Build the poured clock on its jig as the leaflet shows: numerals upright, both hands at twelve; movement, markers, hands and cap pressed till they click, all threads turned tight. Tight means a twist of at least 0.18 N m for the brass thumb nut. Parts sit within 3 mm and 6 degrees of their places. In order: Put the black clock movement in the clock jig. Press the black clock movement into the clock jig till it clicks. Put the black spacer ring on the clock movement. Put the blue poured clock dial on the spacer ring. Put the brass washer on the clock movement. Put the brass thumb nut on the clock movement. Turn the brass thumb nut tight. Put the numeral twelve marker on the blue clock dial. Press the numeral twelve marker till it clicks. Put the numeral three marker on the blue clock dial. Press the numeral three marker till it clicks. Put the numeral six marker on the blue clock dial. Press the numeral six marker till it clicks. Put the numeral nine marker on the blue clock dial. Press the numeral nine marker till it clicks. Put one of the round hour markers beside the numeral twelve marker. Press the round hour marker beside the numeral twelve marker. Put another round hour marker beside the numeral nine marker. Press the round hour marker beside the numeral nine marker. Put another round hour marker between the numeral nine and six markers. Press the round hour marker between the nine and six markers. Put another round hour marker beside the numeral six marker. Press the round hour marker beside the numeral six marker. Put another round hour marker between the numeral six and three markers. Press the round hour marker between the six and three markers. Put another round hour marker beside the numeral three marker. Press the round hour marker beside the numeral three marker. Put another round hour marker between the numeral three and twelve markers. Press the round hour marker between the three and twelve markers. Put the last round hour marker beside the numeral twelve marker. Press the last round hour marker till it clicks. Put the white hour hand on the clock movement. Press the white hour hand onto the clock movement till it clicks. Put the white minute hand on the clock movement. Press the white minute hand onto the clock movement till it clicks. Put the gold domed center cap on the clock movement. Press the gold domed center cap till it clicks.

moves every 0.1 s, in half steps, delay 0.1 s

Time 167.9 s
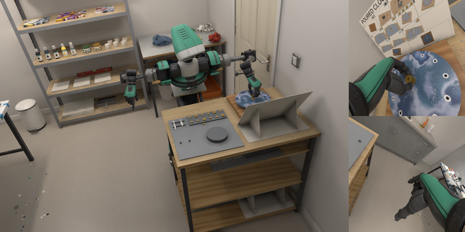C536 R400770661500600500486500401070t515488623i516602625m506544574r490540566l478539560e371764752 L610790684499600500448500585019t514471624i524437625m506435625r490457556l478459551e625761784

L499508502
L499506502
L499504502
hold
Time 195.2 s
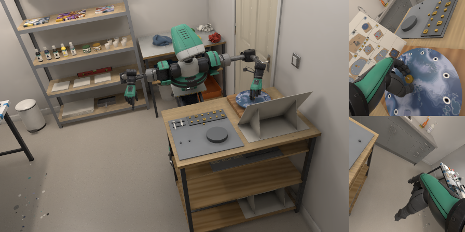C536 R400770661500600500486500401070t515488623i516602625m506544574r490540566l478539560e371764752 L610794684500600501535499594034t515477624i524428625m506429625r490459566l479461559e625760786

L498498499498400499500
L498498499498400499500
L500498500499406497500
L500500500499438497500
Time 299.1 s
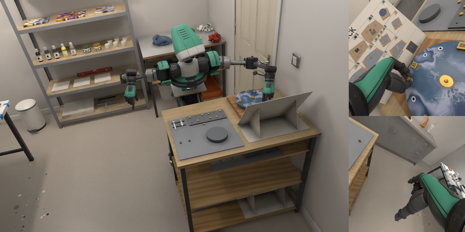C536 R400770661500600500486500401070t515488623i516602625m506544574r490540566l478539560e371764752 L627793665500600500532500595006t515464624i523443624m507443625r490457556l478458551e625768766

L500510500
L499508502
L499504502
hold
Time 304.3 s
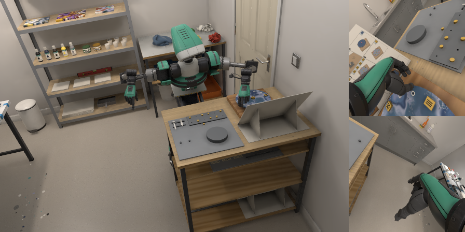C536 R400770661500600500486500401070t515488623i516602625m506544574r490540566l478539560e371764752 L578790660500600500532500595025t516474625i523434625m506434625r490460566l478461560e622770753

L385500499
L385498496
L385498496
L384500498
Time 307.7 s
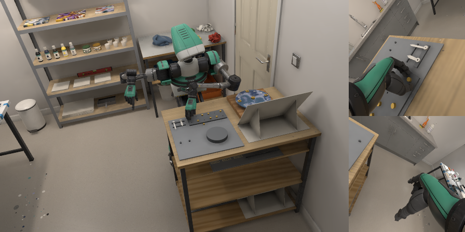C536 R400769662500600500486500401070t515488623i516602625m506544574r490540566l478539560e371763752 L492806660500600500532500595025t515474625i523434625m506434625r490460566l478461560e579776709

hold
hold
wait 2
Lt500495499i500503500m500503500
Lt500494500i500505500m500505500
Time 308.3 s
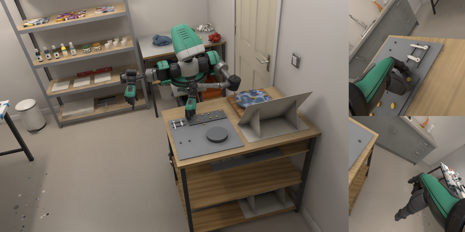C536 R400770661500600500486500401070t515488623i516602625m506544574r490540566l478539560e371764752 L492806660500600500532500595024t515473625i523434625m506434625r490460566l478461560e579776709

hold
Lt500496500i500505500m500505500
Lt500495500i500505500m500505500
L500500500t500495500i500505500m500505500
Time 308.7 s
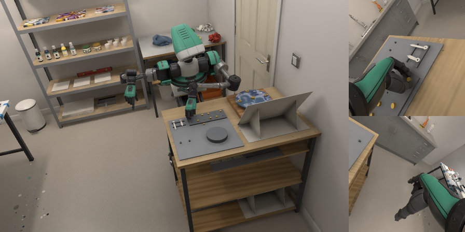C536 R400770661500600500486500401070t515488623i516602625m506544574r490540566l478539560e371764752 L492806660500600500532500595012t515467625i523440625m506440625r490460566l478461560e579776709

Lt500495498i500502499m500502499
Lt501491497i500503499m500503498r500500498l501499498
Lt501489496i499504498m500504497r500500497
Lm500505498l501500497
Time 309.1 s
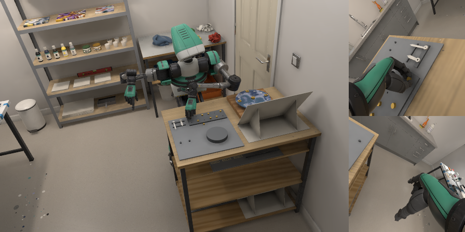C536 R400770661500600500486500401070t515488623i516602625m506544574r490540566l478539560e371764752 L492806660500600500532500595006t515464624i524443625m506442625r490460564l479461559e579776709

Lr500500497l500500497
Lr500500497
Ll500500498
L500496500r499500497l500499498
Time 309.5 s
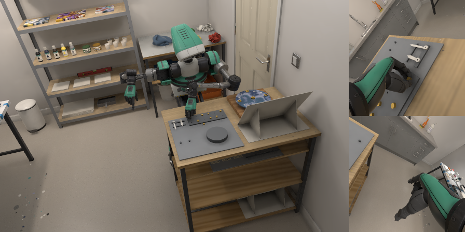C536 R400770661500600500486500401070t515488623i516602625m506544574r490540566l478539560e371764752 L492806660500600500532500595005t516463624i523443625m506442625r491460561l479460555e579776709

L500490500
L500480500r500499497l500499498
L500464500
L502446501t500491497l500499498
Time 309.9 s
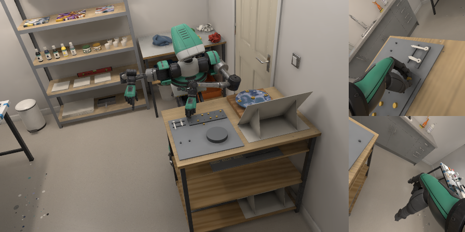C536 R400770661500600500486500401070t515488623i516602625m506544574r490540566l478539560e371764752 L492803660500600500532500595005t516463624i523443625m506442625r490459558l478459553e579775709

L505422503r500499499
L518410504
L551424509500498500500
L585450511500496500500r499499499e562482527
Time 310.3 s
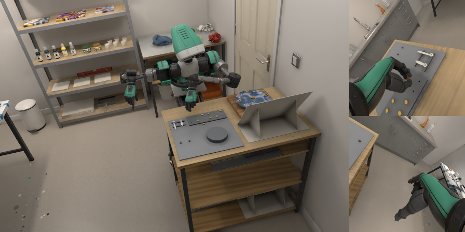C536 R399770661500600500486500401070t515488623i516602625m506544574r490540566l478539560e371763752 L494788660500600500532500595005t515463624i523443625m506442625r490458556l478458551e579769708

L607476513502494501500e582496543
L615494514502494501500e584506553
L614500516501494498500
L614500516501494498500
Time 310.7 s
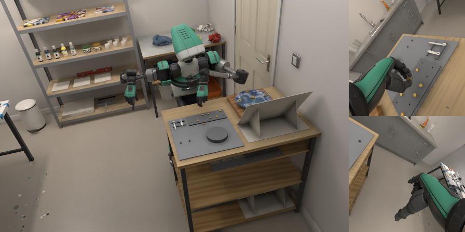C536 R400770661500600500486500401070t515488623i516602625m506544574r490540566l478539560e371764752 L517783662500600500528500596005t515463624i523443625m506442625r490458556l478458551e594768716

L614500516502494501500
L614500516502494501500
L614500516501494498500
L612500515501494498500e554496583
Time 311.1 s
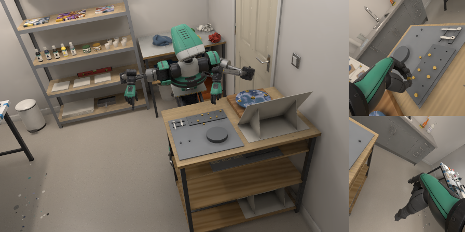C536 R400770661500600500486500401070t515488623i516602625m506544574r490540566l478539560e371764752 L540783665500600500523500597005t515463624i523443625m506442625r490458556l478458551e609770731

L612500515500494500500e548492587
L612498515500494500500e540492585
L614500516503494499500e532492582
L615500514503494499500e524488575
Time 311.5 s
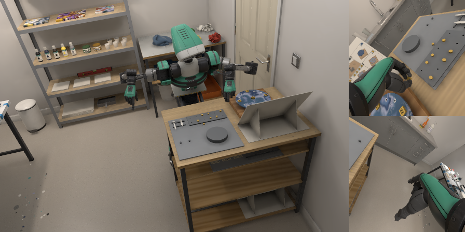C536 R400769661500600500486500401070t515488623i516602625m506544574r490540566l478539560e371764752 L564783668500600499519501598005t515463624i523443625m506442625r490458556l478458551e620769748

L613500513500494500500t499491497m500506497r500499500
L612500515500494500500
L614498516500494500500
L614498516500494500500
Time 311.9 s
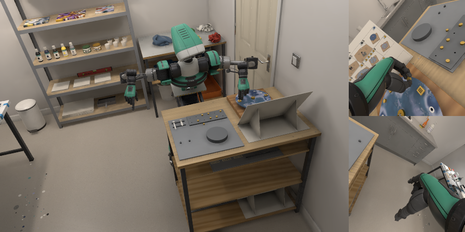C536 R400770661500600500486500401070t515488623i516602625m506544574r490540566l478539560e371763752 L588783671500600500515500599005t515463624i523443625m507442625r490457556l478458551e625767764

L612500515500494500500
L612500515501494498500
L613498513501494498500
L612502515500494500500
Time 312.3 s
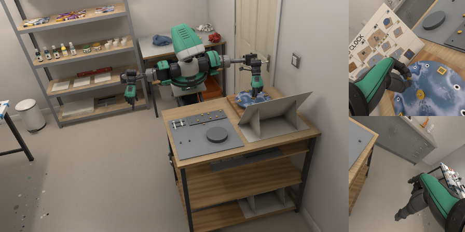C536 R400770661500600500486500401070t515488623i516602625m506544574r490540566l478539560e371763752 L612783673500600500511500599005t515463624i523443625m507442625r490457556l478458551e626764775

L606514515500494500500
L592524512498494499500
L558534508
L524534505
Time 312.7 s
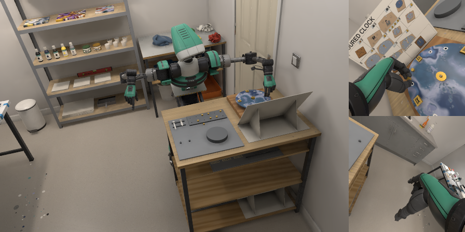C536 R400770661500600500486500401070t515488623i516602625m506544574r490540566l478539560e371763752 L633787676500600500507500600005t515463624i523443625m507442625r490457556l478458551e626763779

L505524503
L500510500
hold
hold
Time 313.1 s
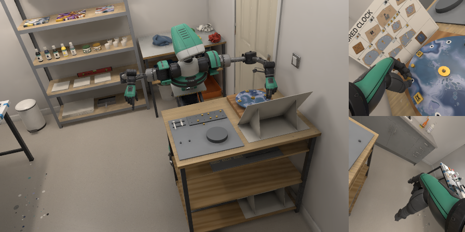C536 R400770661500600500486500401070t515488623i516602625m506544574r490540566l478539560e371763752 L634791676500600500507500600005t515463624i523443625m507442625r490457556l478458551e626763780

L500500500
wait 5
L498502504
L497504505
L499508506t501491497i500503499m499506497
L501508503
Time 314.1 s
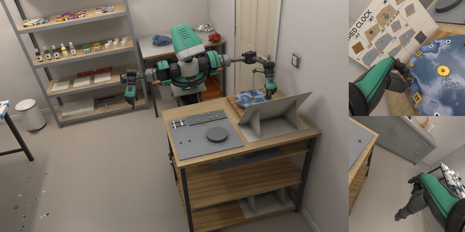C536 R400770661500600500486500401070t515488623i516602625m506544574r490540566l478539560e371763752 L634792676500600500507500600005t515463624i523443625m507442625r490457556l478458551e626762781

L500508500
L500508500
L500510500
L500508500
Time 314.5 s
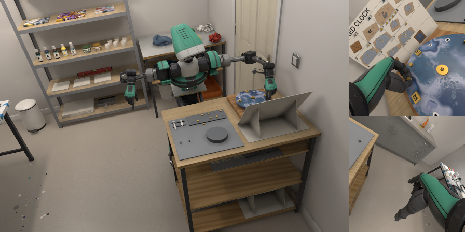C536 R400770661500600500486500401070t515488623i516602625m506544574r490540566l478539560e371763752 L634793676500600500507500600005t516463624i524444625m506442624r490457556l478458551e625762782

L500506500
hold
hold
Lt500494498i499502499m500504498
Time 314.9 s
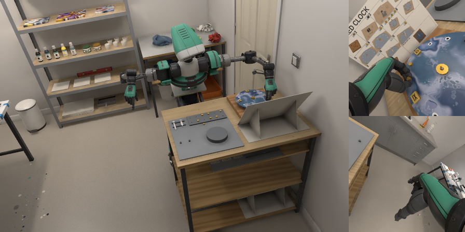C536 R400770661500600500486500401070t515488623i516602625m506544574r490540566l478539560e371763752 L634795676500600500507500600005t516463624i524444625m506442624r490457556l478458551e625762782

Lt500498500i500501500m500501500
Lt500501500i500499500m500499500
Lt500501500i500498500m500498500
Lt500502500i500498500m500498500
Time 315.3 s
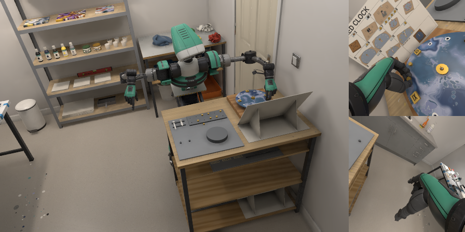C536 R399770661500600500486500401070t515488623i516602625m506544574r490540566l478539560e371763752 L634795676500600500507500600007t516465624i524443625m506441624r490457556l478458551e625762782

Lt500502500i500497500m500497500
Lt500504500i500496500m500496500
Lt500505500m500497500
Lt500505500m500499500
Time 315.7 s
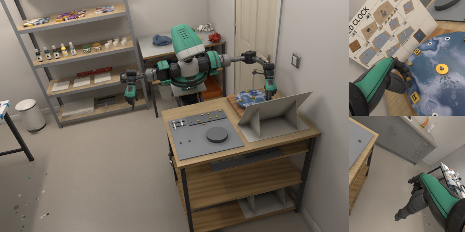C536 R400770661500600500486500401070t515488623i516602625m506544574r490540566l478539560e371763752 L634795676500600500507500600012t515466624i524440625m506438624r490457556l478458551e625762782

hold
L499496502t500503500
L499484502
L501474498
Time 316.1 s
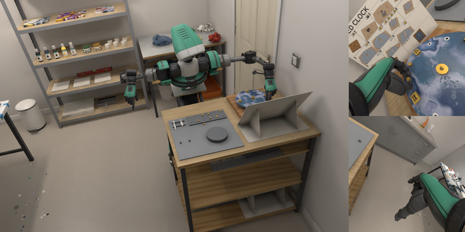C536 R400770661500600500486500401070t515488623i516602625m506544574r490540566l478539560e371763752 L634795677500600500507500600018t515470624i524438625m506437624r490457556l478458551e625762782

L502478492t500500501i500499500m500499500r500502503l501502502
L501488485i500498501m500499501r500503504l501502503
L501498474m500499501r500502507l500502506
L504502469m500499501l500501505
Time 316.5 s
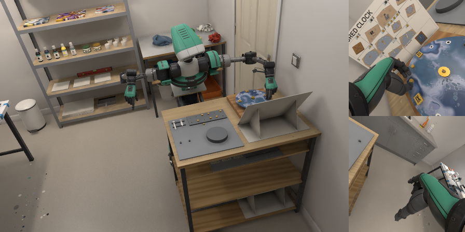C536 R400770661500600500486500401070t515488623i516602625m506544574r490540566l478539560e371763752 L634791674500600500507500600020t515471624i524436625m506436625r490459559l479460554e626764778

L503506479r500500504
L501506494r500500502l501500502
L500508500r500500502l501500502
L499508502
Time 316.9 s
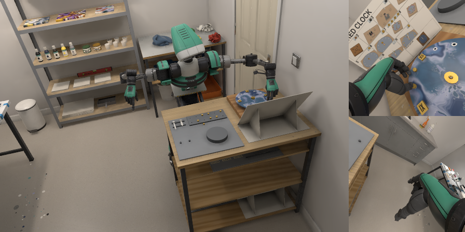C536 R400770661500600500486500401070t515488623i516602625m506544574r490540566l478539560e371763752 L635792671500600500507500600020t515471625i524436626m506436626r490460564l478461558e626766775

L500510500r500500501
L500514500
L500516500502500501500
L500520500
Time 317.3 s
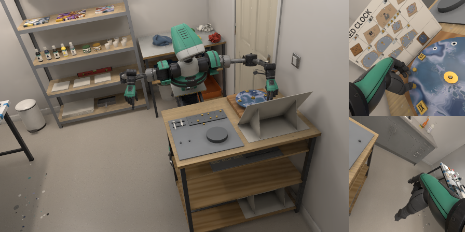C536 R399770662500600500486500401070t515488623i516602625m506544574r490540566l478539560e371763752 L634792671500600499507501600020t515471624i524436626m506436626r490460566l479461560e626766775

Lt500501500
hold
hold
L501514498t501502501
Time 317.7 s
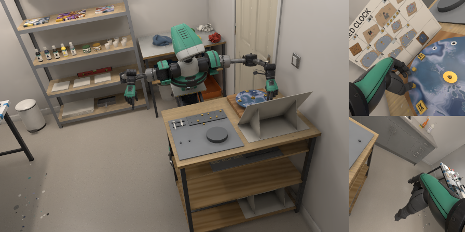C536 R399770662500600500486500401070t515488623i516602625m506544574r490540566l478539560e371763752 L634793671500600500507500600019t514470624i524436626m506436626r490460566l479461560e626766775

L501504498
L498492499
L482486496t501502501
L461482493498502499500t501503501i500498500m500498500
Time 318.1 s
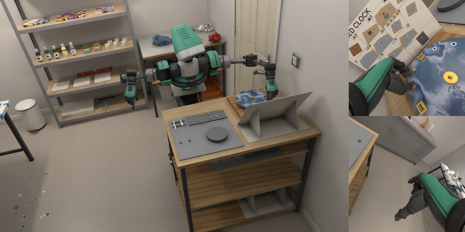C536 R400770661500600500486500401070t515488623i516602625m506544574r490540566l478539560e371763752 L634792671500600501507499600021t515472625i524436626m506436626r490460566l479461560e626766774

L431486487498504499500t500502500e501494494
L407494483500506500500t500500499i500498500
L394500481500506500500m500499500
L390500479500506500500
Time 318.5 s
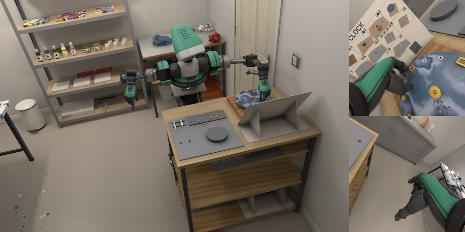C536 R399770662500600500486500401070t515488623i516602625m506544574r490540566l478539560e371764752 L618790668500600500510500600024t515473624i524434626m506434626r490460566l479461560e626765773

L389500478500506500500
L389498478500508500500
L389500478500508500500
L397500480499506502500
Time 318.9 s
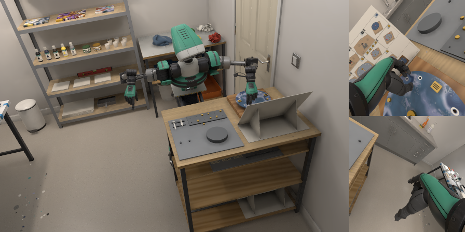C536 R400769661500600500486500401070t515488623i516602625m506544574r490540566l478539560e371764752 L595790664501600500515500599024t515473624i524433626m506433626r490460566l479461560e625768765

L435500487
L476500495
hold
hold
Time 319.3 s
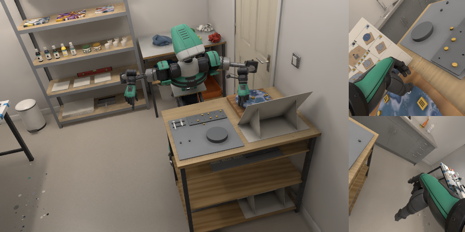C536 R400770661500600500486500401070t515488623i516602625m506544574r490540566l478539560e371764752 L583790662500600500516500599024t515473624i524433626m506433626r490460566l479461560e623771758

hold
hold
Le501488503
Le504478506
L502498501500500500500e504474506
